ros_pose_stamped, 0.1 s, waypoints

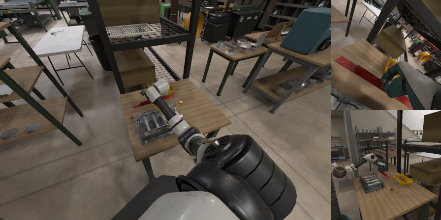R 571 -422 119, 10 -4 -99, 94 -33 11, 0, tips 15 40 123, 24 54 125, 6 54 125, -10 42 56, -22 42 51. Base. Head -42 47. Camera 53 -59 682, 50 -46 -73, -67 -74 0
pose: {position: {x: 0.5712, y: -0.4223, z: 0.1191}, orientation: {x: 0.815, y: 0.577, z: 0.029, w: 0.044}}
gripper: {position: 0.0000}
thumb: {thumb_x: 0.0152, thumb_y: 0.0404, thumb_z: 0.1233}
index: {index_x: 0.0243, index_y: 0.0542, index_z: 0.1254}
middle: {middle_x: 0.0061, middle_y: 0.0544, middle_z: 0.1250}
ring: {ring_x: -0.0097, ring_y: 0.0417, ring_z: 0.0564}
little: {little_x: -0.0218, little_y: 0.0416, little_z: 0.0511}
base: {forward: 0.0000, left: 0.0000, turn_left: 0.000}
head: {pan: -0.740, tilt: 0.820}

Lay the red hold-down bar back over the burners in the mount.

pose: {position: {x: 0.5145, y: -0.3945, z: 0.1193}, orientation: {x: 0.818, y: 0.573, z: 0.030, w: 0.044}}
thumb: {thumb_x: 0.0232, thumb_y: 0.0865, thumb_z: 0.0894}
index: {index_x: 0.0168, index_y: 0.0277, index_z: 0.1103}
middle: {middle_x: 0.0041, middle_y: 0.0299, middle_z: 0.1081}
ring: {ring_x: -0.0098, ring_y: 0.0416, ring_z: 0.0568}
little: {little_x: -0.0214, little_y: 0.0412, little_z: 0.0516}
base: {forward: 0.0000, left: -0.0003, turn_left: 0.000}
